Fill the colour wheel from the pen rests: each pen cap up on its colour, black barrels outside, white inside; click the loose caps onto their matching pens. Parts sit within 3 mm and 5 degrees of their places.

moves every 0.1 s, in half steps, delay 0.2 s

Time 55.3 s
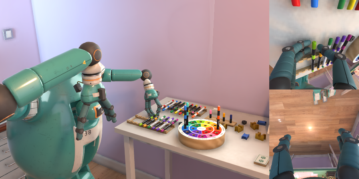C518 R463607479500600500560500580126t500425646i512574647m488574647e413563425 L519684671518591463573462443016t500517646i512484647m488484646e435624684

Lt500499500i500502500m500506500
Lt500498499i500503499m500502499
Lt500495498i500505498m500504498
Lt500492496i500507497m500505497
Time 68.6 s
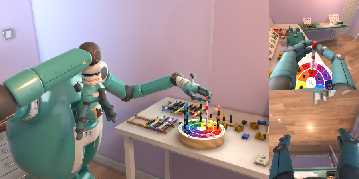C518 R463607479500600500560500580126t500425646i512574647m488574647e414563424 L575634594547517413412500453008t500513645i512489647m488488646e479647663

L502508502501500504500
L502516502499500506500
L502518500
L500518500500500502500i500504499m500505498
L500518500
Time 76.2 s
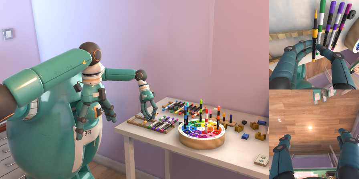C518 R463607479500600500560500580126t500425646i512574647m488574647e413563425 L513677650519591463572461442008t500513645i512488646m488488647e428621685

L570450459487558451500
L574448459488558443500
L574448460491556437500
L572448461492552434500
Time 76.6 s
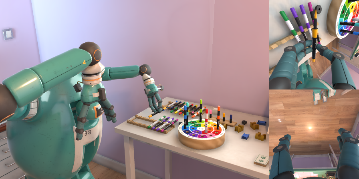C518 R463607479500600500560500580126t500425646i512574647m488574647e413563425 L526664641528579446529439426008t500513645i512488646m488488647e438628683

L571448463494550432500
L569448465498546429500
L567448468499540425500
L566450470499534423500
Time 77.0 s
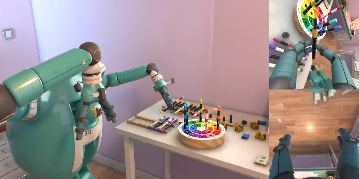C518 R463607479500600500560500580126t500425646i512574647m488574647e413563425 L542652632538559428468436430008t500513645i512488646m488488647e450638678

L564454472501530423500
L561462477503526424500
L553474480502520429500
L540496487500512443500
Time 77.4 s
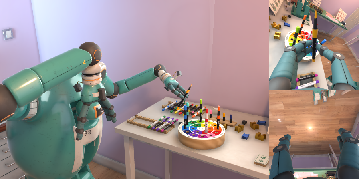C518 R463607479500600500560500580126t500425646i512574647m488574647e413563425 L557641626545534417423468445008t500513645i512488646m488488647e463648668

L525522492502506463500
L511546496501502482500
L504568499501500494500
L500570500
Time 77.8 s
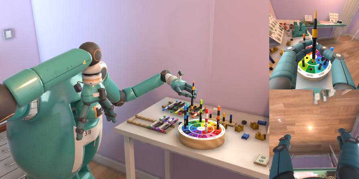C518 R463607479500600500560500580126t500425646i512574647m488574647e413563425 L564640623547518414412497452008t500513645i512488646m488488647e467654661

L500554500
L500532500
hold
L500502500
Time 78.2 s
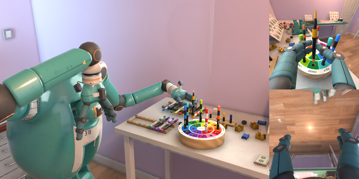C518 R463607479500600500560500580126t500425646i512574647m488574647e413563425 L565654623547517414412500452008t500513645i512488646m488488647e466659656

hold
hold
L500502498506500501500
L499506496511500502500
L500510498
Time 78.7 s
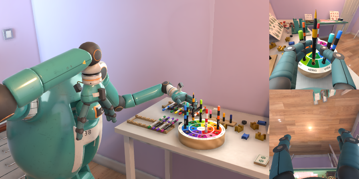C518 R463607479500600500560500580126t500425646i512574647m488574647e413563425 L565655623547518414412500452008t500513645i512488646m488488647e466658657

L500512500
L500514500
L500516500
L500516500
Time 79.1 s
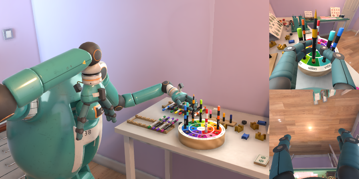C518 R463607479500600500560500580126t500425646i512574647m488574647e413563425 L565657622547522415412501452008t500513645i512488646m488488647e465658657

L500514500
L500508500
hold
hold
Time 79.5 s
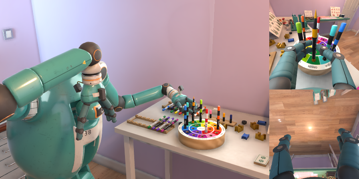C518 R463607479500600500560500580126t500425646i512574647m488574647e413563425 L565661622547522415412501452008t500513645i512488646m488488647e465659656

L500514500511500506500
L502526498522500510500
L502532498527500514500
L502532498524500512500
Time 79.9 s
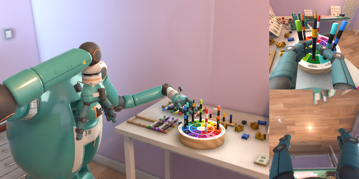C518 R463607479500600500560500580126t500425646i512574647m488574647e413563425 L565663622546528416412501452008t500513645i512488646m488489647e465657658

L502528498518500509500
L502524498511500506500
hold
L500506500502500502500
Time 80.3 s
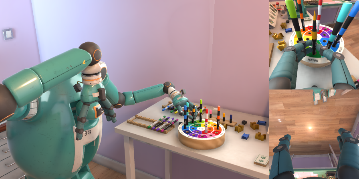C518 R463607479500600500560500580126t500425646i512574647m488574647e413563425 L565670622544544421412502452007t500513645i512488646m488489647e466655661

hold
hold
L502502498t500497499i500503499m500503499
L502500498t500500501i500500501m500500501
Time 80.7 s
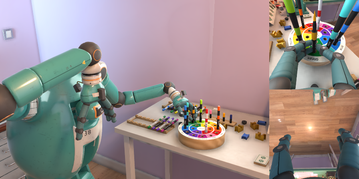C518 R463607479500600500560500580126t500425646i512574647m488574647e413563425 L565670622543546422412502453007t500513645i512488646m488489646e466655661

L502498498t500502500i500498500m500498500
L502492498t500503500i500497500m500497500
L502478498t500503499i500496499m500497499
L500462500i500498500
L500442502i500499500m500498500
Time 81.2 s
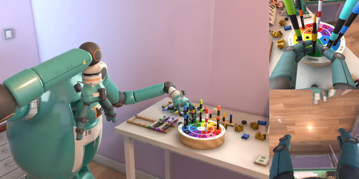C518 R463607479500600500560500580126t500425646i512574647m488574647e413563425 L565669622543546422412502453012t500516646i512486647m488487647e466654661

L500418502
L500396500
L500386500i500499500m500499500
L505412503498498500500
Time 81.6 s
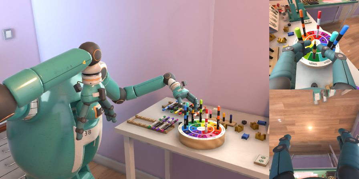C518 R463607479500600500560500580126t500425646i512574647m488574647e413563425 L565651622543546422412502452015t500517645i512484646m488485646e469648666

L514444510498494500500
L535472526500486500500
L556492541500478500500
L572516552498472500500
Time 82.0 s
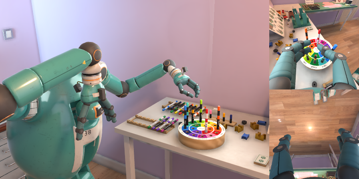C518 R463607479500600500560500580126t500425646i512574647m488574647e413563425 L569637625547546425415502448016t500517645i512484646m488484646e474642669

L579536557498470500500
L577560555498470500500
L572582552500470498500
L568596549500472498500
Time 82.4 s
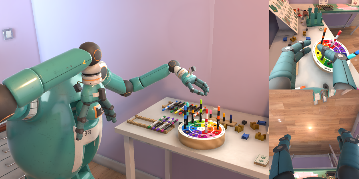C518 R463607479500600500560500580126t500425646i512574647m488574647e413563425 L585644637561545435427500431016t500517645i512484646m488484646e479642666

L565596545498474498500
L556584541498476498500
L546570532500480498500
L533550525500486498500
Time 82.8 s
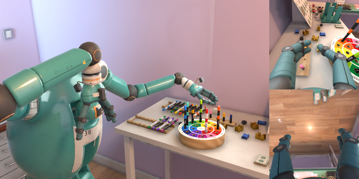C518 R463607479500600500560500580126t500425646i512574647m488574647e413563425 L599663647573543447441499419016t500517645i512484646m488484646e485646659

L521534517500490500500
L512518508500494500500
hold
hold
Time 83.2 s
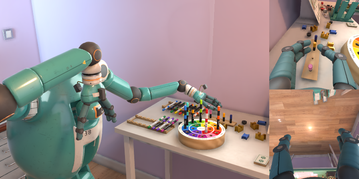C518 R463607479500600500560500580126t500425646i512574647m488574647e413563425 L605671651577542452447500415016t500517645i512484646m488484646e489647655

hold
L501508494
L506518487
L510526486
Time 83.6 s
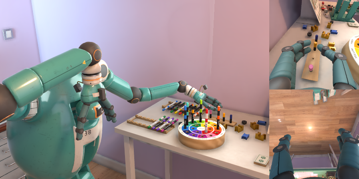C518 R463607479500600500560500580126t500425646i512574647m488574647e413563425 L605672650577542452448500415016t500517645i512484646m488484646e489647654

L512530490
L513526492
L513518492
L515510491
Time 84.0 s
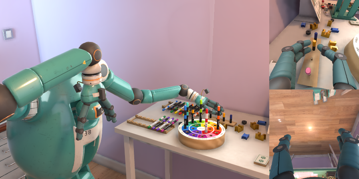C518 R463607479500600500560500580126t500425646i512574647m488574647e413563425 L607678648577542452448500415016t500517645i512484646m488484646e492648651

L515508491
L511506494
L508504497
hold
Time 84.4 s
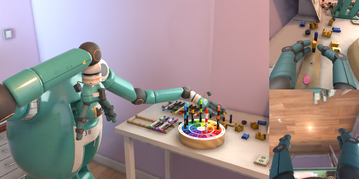C518 R463607479500600500560500580126t500425646i512574647m488574647e413563425 L610680646577542452448500415016t500517645i512484646m488484646e495647649

L502500500
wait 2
Lt500496500i500504500m500504500
hold
Lt500496500i500505500m500504500
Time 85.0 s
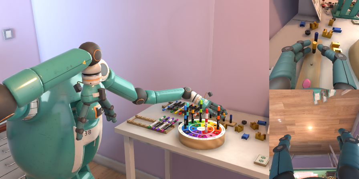C518 R463607479500600500560500580126t500425646i512574647m488574647e413563425 L611680646577542452448500415016t500517645i512484646m488484646e496646648

Lt500496500i500505500m500505500
Lt500501500i500505500m500505500
Lt500499499i500501499m500501499
Lt500495498i500502499m500502499
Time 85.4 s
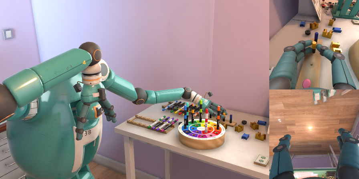C518 R463607479500600500560500580126t500425646i512574647m488574647e413563425 L611680646577542452448500415008t500514646i512488647m488488647e496646648

Lt500493498m500501499
Li500502499
L500498500t500496499i500503499m500503499
L500494500
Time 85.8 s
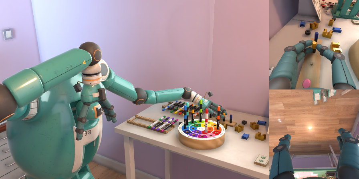C518 R463607479500600500560500580126t500425646i512574647m488574647e413563425 L611680646577542452448500415007t500513645i512488647m488489647e496646648

L500488500
L500484500
L500478500
L500474500
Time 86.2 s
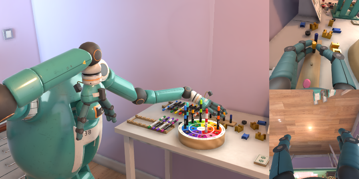C518 R463607479500600500560500580126t500425646i512574647m488574647e413563425 L611678646577542452448500415007t500513646i512488647m488489647e496646649

L500482500
hold
hold
L496488499500502500500
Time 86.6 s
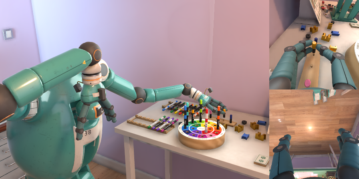C518 R463607479500600500560500580126t500425646i512574647m488574647e413563425 L611674646577542452448500415007t500513646i512488647m488489647e495646650

L489472496
L478456490502506500500
L464446482502512502500
L449432475500518502500
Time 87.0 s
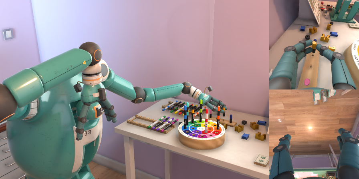C518 R463607479500600500560500580126t500425646i512574647m488574647e413563425 L609670645576543452447500415007t500513646i512488647m488489647e492646653

L436420469500522502500
L431414465502524502500
L429412464502526500500
L429414464500526500500
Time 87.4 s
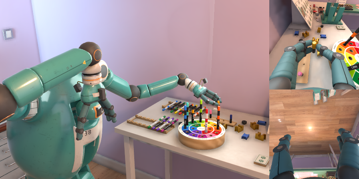C518 R463607479500600500560500580126t500425646i512574647m488574647e413563425 L597654639569544443436501423007t500513646i512488647m488489647e484644661

L429418464500526502500
L431438465500524502500
L433464467498524500500
L433488467498524498500
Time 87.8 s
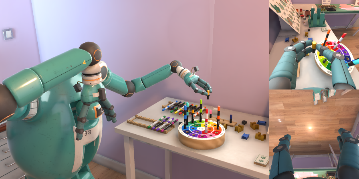C518 R463607479500600500560500580126t500425646i512574647m488574647e413563425 L581637631557546432423501436007t500513646i512488647m488489647e479640668

L435502467500524498500
L455512475500518500500
L478516488
L489520494498504500500
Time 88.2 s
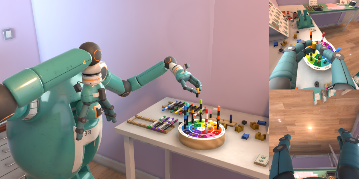C518 R463607479500600500560500580126t500425646i512574647m488574647e413563425 L568635625547545424415501448007t500513646i512488647m488489647e474642669

L493520497498504500500
L498512498
hold
L500500500
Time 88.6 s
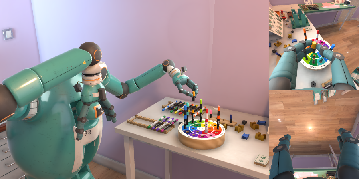C518 R463607479500600500560500580126t500425646i512574647m488574647e413563425 L565638623543545422412501452007t500513646i512488647m488489647e472644668

hold
L500502500
L500508500
L498516500
L498522500
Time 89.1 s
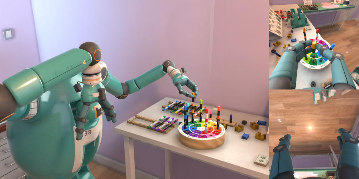C518 R463607479500600500560500580126t500425646i512574647m488574647e413563425 L565640622543545421412501453007t500513646i512488647m488489647e472645668

L500526500
L500528500
L500530500
L500524500
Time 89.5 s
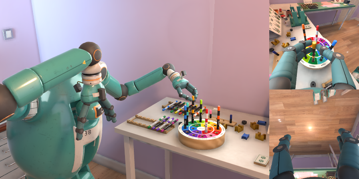C518 R463607479500600500560500580126t500425646i512574647m488574647e413563425 L564645623543545421412501453007t500513646i512488647m488489647e470647666

L500518500
hold
hold
hold
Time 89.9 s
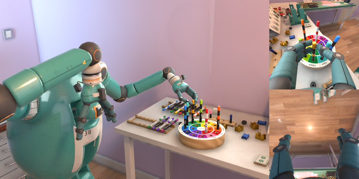C518 R463607479500600500560500580126t500425646i512574647m488574647e413563425 L564649623543545421412501453007t500513646i512488647m488489647e469649666

L502500498t500492496i500507497m500506497
L504502497t500486493i500511495m500510495
L503504495t500483491i500514494m500513494
L501506496
L501512496t500484493
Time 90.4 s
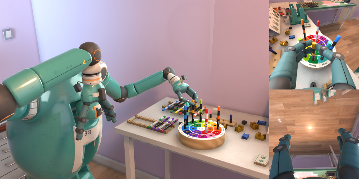C518 R463607479500600500560500580126t500425646i512574647m488574647e413563425 L565649622543545421412501453005t500511644i512489646m488490646e470649665

L501518496
L502520498
L502522500
hold
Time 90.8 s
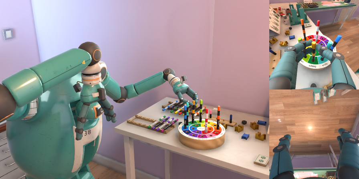C518 R463607479500600500560500580126t500425646i512574647m488574647e413563425 L565650622543544421412501453005t500511644i512489646m488490645e470649665

L500516500
L500508500
L498496502
L499484504
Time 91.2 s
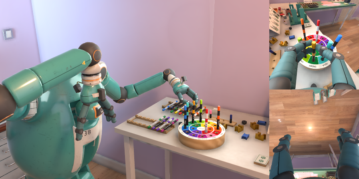C518 R463607479500600500560500580126t500425646i512574647m488574647e413563425 L565650622543544421412501453005t500511645i512489646m488490645e470649665

L497474505
L496478503500500500500
hold
hold
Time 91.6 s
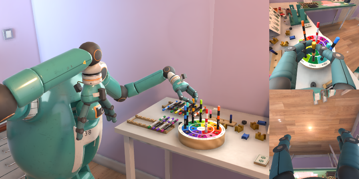C518 R463606479500600500560500580126t500425646i512574647m488574647e413563425 L564646622543545422412501453005t500511645i512489646m488490645e470647666

hold
L500508502
L500516502
L500518500
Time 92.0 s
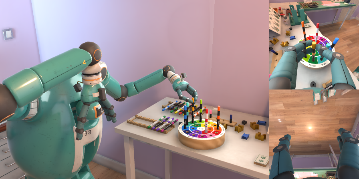C518 R463606479500600500560500580126t500425646i512574647m488574647e413563425 L564647623543545422412501453004t500511645i512489646m488490645e470648666

L500512500
L500506500
hold
hold
